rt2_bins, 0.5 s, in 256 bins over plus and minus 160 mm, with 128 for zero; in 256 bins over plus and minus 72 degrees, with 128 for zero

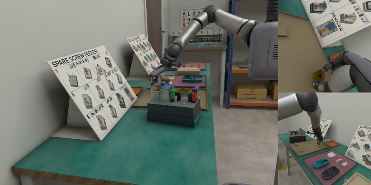R 529 -85 38, 0 0 -100, 90 43 0, 11, tips 13 22 104, 13 53 105, 6 38 53, -8 36 47. Base. Camera 299 1001 369, 27 -91 -30, -96 -27 -6

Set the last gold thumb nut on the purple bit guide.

0 94 170 151 128 128 163 255 128 128 128 128 128 128 128 128 128 128 128 128 128 128 128
